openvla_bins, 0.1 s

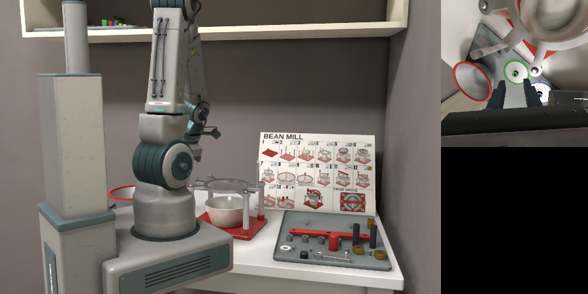R -122 85 1340, -21 88 43, 46 48 -75, 32. Base. Camera 495, 0 -98 -17

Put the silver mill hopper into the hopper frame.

117 135 139 137 118 131 74 128 128 128
